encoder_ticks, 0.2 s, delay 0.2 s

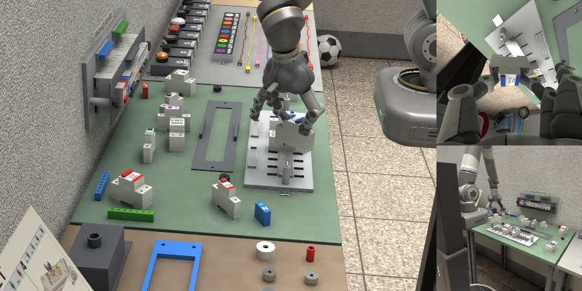R joints 1 12 20 136 -35 58 54, 350 36 157, -19 -26 -95, 81 -59 0, 37, tips 0 -32 175, 30 99 175, 0 28 177, -30 96 176. Torso joints 822. Camera 417 1530 837, 7 -89 -45, -100 -9 4
2063,2185,2275,3597,1649,2712,2666,37,0,-32,175,30,99,175,0,28,177,-30,96,176,822

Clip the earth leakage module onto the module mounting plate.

2098,2165,2251,3686,1508,2549,2480,22,0,0,162,30,99,175,0,-17,155,-30,96,176,822
